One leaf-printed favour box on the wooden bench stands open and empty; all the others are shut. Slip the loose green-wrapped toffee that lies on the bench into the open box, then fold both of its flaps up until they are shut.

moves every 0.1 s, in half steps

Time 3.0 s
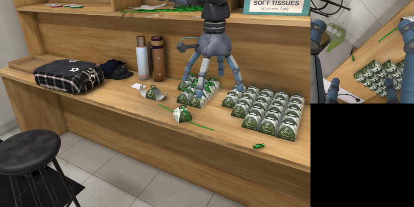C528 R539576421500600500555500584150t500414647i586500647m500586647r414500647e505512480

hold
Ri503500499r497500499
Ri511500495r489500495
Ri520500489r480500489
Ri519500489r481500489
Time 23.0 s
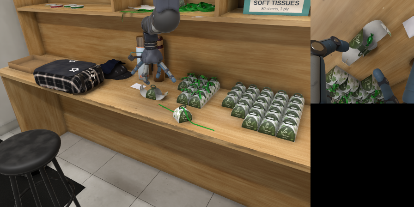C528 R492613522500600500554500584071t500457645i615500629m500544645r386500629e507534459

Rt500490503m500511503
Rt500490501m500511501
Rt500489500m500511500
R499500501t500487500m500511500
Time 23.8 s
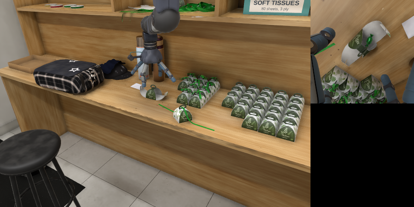C528 R492613522500600500553500585128t500428647i615500629m500572647r386500629e507534459

Rt500490500m500511500
Rt500491500m500511500
Rm500509499
Rt500496500
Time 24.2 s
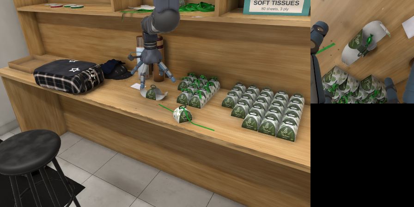C528 R492613522500600500553500585150t500417647i615500629m500585647r386500629e507534459

Rt500496500
Ri499500501m500501500r501500501
Ri493500506r507500506
Ri483500512r517500512
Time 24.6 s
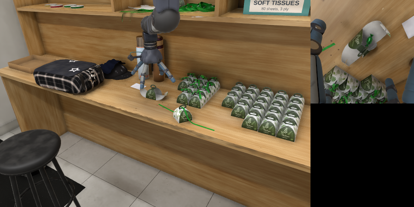C528 R492613522500600500553500585150t500413647i611500632m500586646r389500633e507534459

Ri476500515r524500515
Ri479500512r521500512
Rr513500506
hold
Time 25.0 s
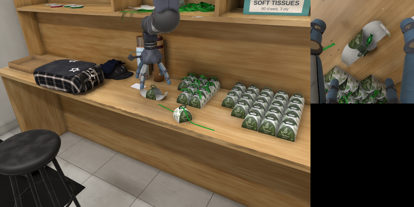C528 R492613522500600500553500585150t500413647i588500646m500586646r413500646e507534459

Ri497500501
hold
R500508500
R501524501
R503540503
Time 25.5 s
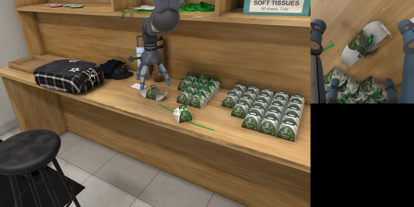C528 R492615522500600500553500585150t500414647i586500647m500586646r414500646e507534460

R501552501
R501554501
R500548500
R500534500
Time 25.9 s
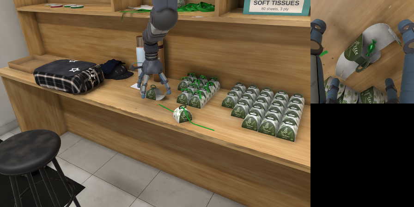C528 R492627522500600500553500585150t500414647i586500647m500586646r414500646e506534464

hold
R500502500
Rt500502500i499500500m500498500r502500500
Rt500505500i495500500m500495500r505500500
Rt500508500i492500500m500492500r508500500
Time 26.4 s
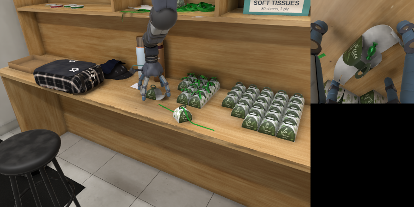C528 R492629522500600500553500585148t500418647i582500647m500582647r418500647e506534465

Rt500510500i490500500m500491500r510500500
Rt500509500i490500500m500490500r510500500
Rt500507500i490500500m500490500r510500500
Rt500506500i490500500m500489500r511500500
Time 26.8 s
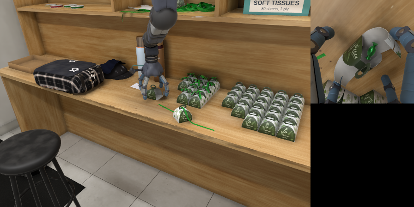C528 R492628522500600500553500585124t500429647i569500647m500569647r431500647e506534465

Rt500506499i490500499m500489500r511500500
Rt500506499i490500499m500489500r511500500
Rt500507500i489500500m500489500r511500500
Rt500508500i489500500m500489500r512500500
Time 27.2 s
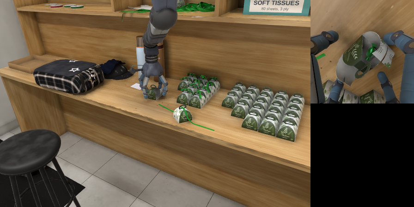C528 R492628522500600500553500585102t500438647i557500647m500556647r444500647e506534465

Rt500508500i489500500m500488500r512500500
Rt500508500i489500500m500488500r512500500
Rt500508500i488500500m500488500r512500500
Rt500509500i488500500m500488500r512500500
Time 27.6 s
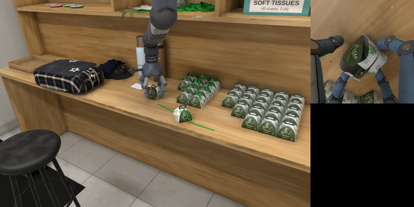C528 R492628522500600500553500585078t500448647i543500647m500542647r458500647e506534465

Rt500509500i488500500m500488500r512500500
Rt500510500i490500500m500494500r505500500
Rt500511500i495500500m500495500r505500500
Rt500511500i496500500
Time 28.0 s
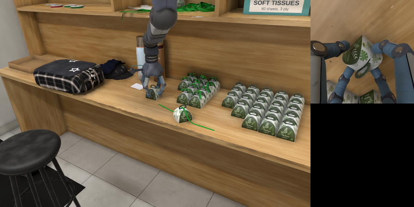C528 R492628522500600500553500585058t500459647i534500647m500534647r466500647e506534465

Rt500502499i498500499m500498499r502500499
Rt500501499i493500498m500494498r506500498
Rt500501499i491500497m500491497r509500497
hold
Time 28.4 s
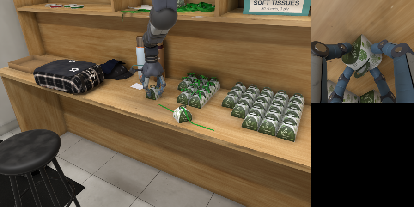C528 R492628522500600500553500585050t500464646i533499646m500530646r467499646e506534465

hold
hold
hold
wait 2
R500498500t500499500i494502498m500496499r506502498
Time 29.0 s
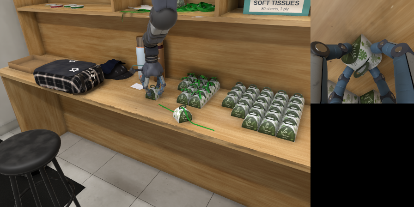C528 R492628522500600500553500585049t500465646i533498646m500530646r467498646e506534465

R500496500t500492501i504502500m500507501r496502500
R500494500t500484501i517502501m500520501r483502501
R500492500t500482500i522501500m500524500r478501500
R500486500t500488500m500519500
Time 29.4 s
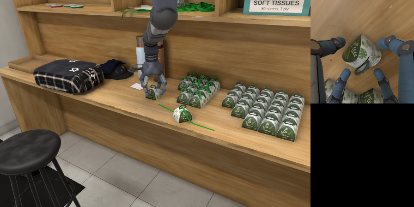C528 R492627523500600500553500585079t500450647i546500647m500545647r454500647e506534465

R500478500
R500462500
R500444500
R500428500
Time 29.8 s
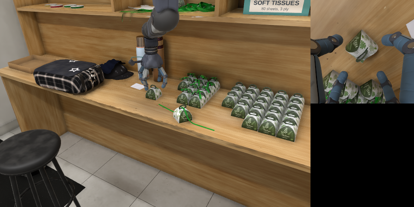C528 R492617523500600500553500585094t500445647i555500646m500555647r445500646e507534461

R500422500
R500430500
R500444500
R500468500
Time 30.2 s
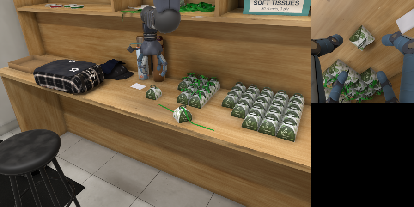C528 R492603523500600500553500585095t500445647i555500646m500555647r445500646e507534457

R500490500
hold
R500500500
hold
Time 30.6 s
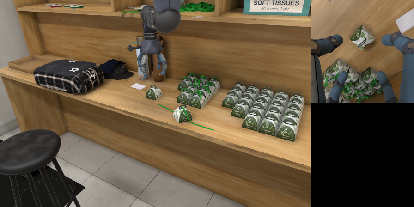C528 R492602522500600500553500585095t500445647i555500646m500555647r445500646e507534457

hold
hold
hold
hold
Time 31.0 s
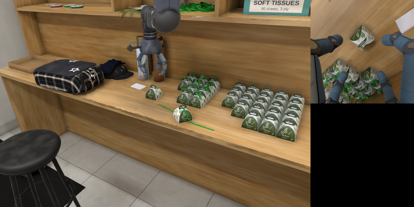C528 R492602522500600500553500585095t500445647i555500646m500555647r445500646e507534457

done
